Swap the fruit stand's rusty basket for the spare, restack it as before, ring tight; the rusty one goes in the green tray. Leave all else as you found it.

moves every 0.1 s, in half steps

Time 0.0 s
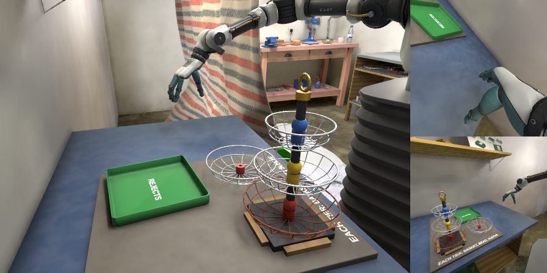C524 R481572511500600500417500445096t515488623i521606624m504606625r487607622l472604602e576496539

R507496498
hold
Ri501500500r500489501l500498501
Ri502500500m501500500r500458494l502476507
Ri502500500m502500500r502437467l506446496
Rm502500500r503449447l507439468
Rr502477457l505461455
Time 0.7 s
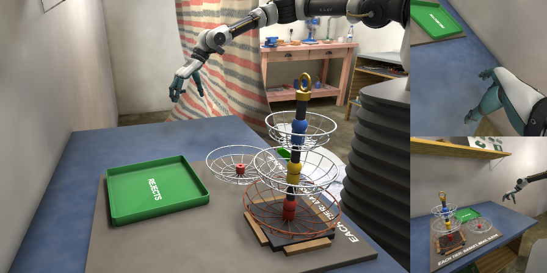C524 R482572511500600500417500445096t515488623i523605624m506606625r489543591l477550598e576496539

Rl501489465
Rr500500496l500500486
Rr500500498l501500496
R504488499r500500498l501500498e509514505
R504476499r500500498l501500498e512518508
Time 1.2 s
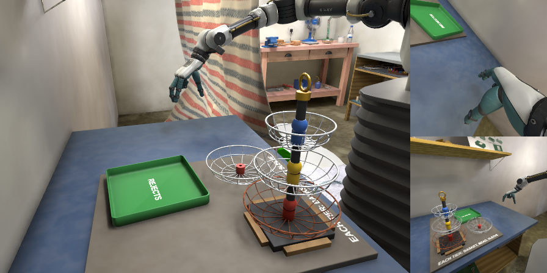C524 R481572511500600500417500445096t515488623i523606624m506606625r490539569l479538562e576497539

R506462500r500500498e512508508
R507460498r500500498l500500499e511502506
R507470498e509502505
Rr500501499l500501499e508512502
Rr500501499
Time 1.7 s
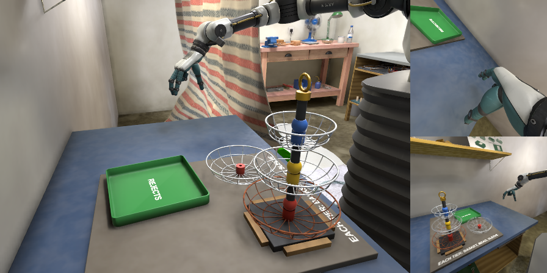C524 R482565511500600500417500445096t515488623i523606624m506606625r490539567l479538560e578497541

hold
hold
hold
B500500501
B500496510
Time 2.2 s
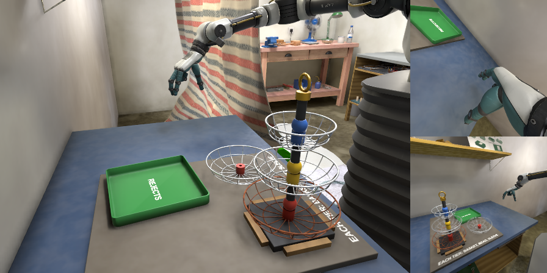C524 R481566510500600500417500444096t515488623i523606624m506606625r490540566l479539560e578497541

B500488526
B501479543
R499502504 B502475553
B502475554
B501479545
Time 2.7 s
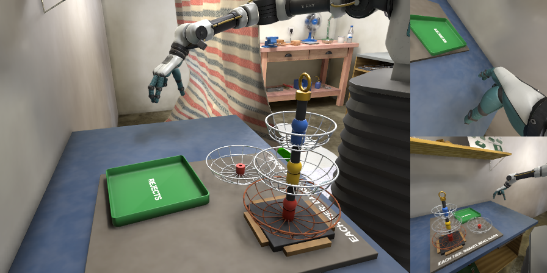C524 R464566490501600499427500431096t515488623i523606624m506606625r490540566l479539560e556497535

B501487528
B500495512
B497498506
B493494511
B488489519
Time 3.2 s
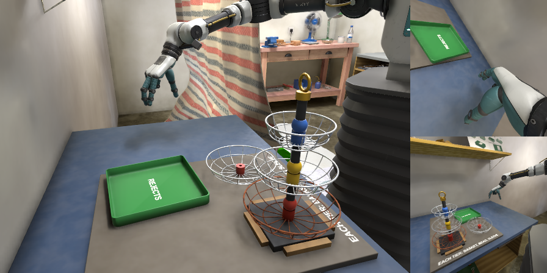C524 R462565481500600501432500427096t515488623i523606624m506606625r490540566l479539560e548496533

B485484525
B482481531
B479477537
B477475541
B475473544
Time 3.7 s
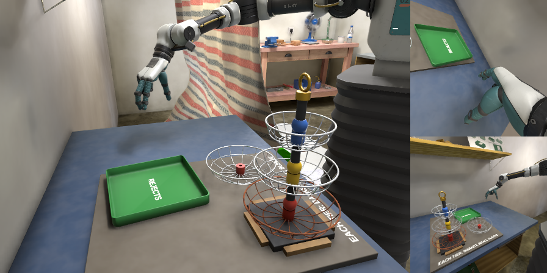C524 R457566473500600500442500419096t515488623i523606624m506606625r490540566l479539560e538497535

B474472546
B473471548
B473471548
B474472547
B475473544
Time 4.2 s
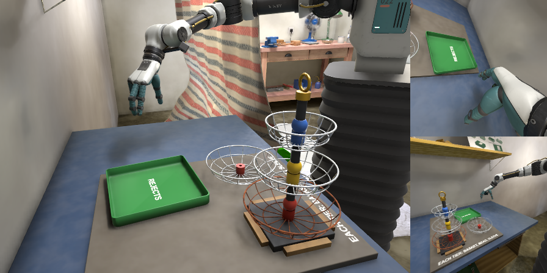C524 R454566461500600500457500410096t515488623i523606624m506606625r490540566l479539560e522497535

B477475541
B479478538
B482481532
B485484526
B488487522
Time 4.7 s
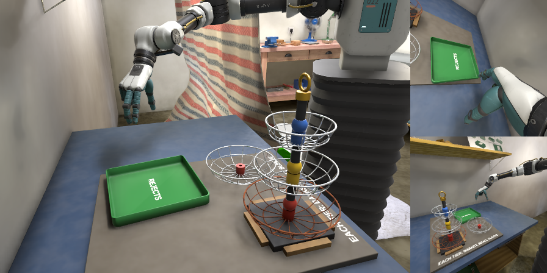C524 R452567447501600501469501405096t515488623i523606624m506606625r490540566l479539560e511496533

B491492514
B495497505
R525486527500500500500
R527488521503498499500e501516503
R526488523503498497500e500510500
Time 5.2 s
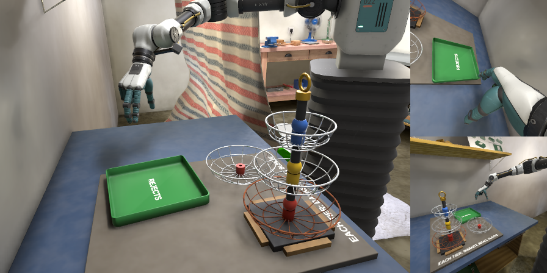C524 R453566448501600501471502404096t515488623i523606624m506606625r490540566l479539560e509493533

Re498504499
R529506528502502492500
R524494524500498500500e500512500
R527500519499502496500e503542503
R517486506499500504500
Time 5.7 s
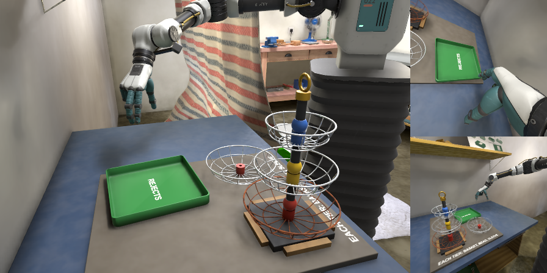C524 R454567448505600502471504404096t515488623i523606624m506606625r490540566l479539560e509494533

R519494506499500504500
hold
R513494517498500499500t500503501i500496501m500496500
R522490503496506494500t500512501i500485501m500488500
R533486483490512491500m500488500
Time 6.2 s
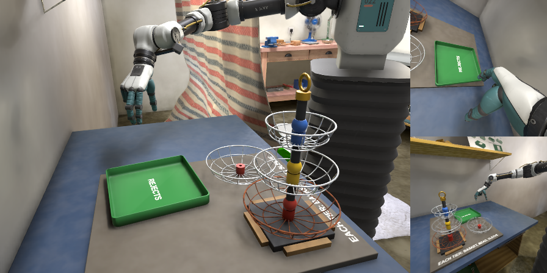C524 R455566445505600501469502405086t515495625i523595626m506598625r490540566l479539560e510502533

R542476455486518491500t500512500i501489500m500488500
R547466431482522492500t500511500i501489500m500488500
R550458415481524494500t500513500i500488500m500488500
R546452410480526496500t500513500i500489500m500488500
R542448410482526498500t500511500i500489500m500488500
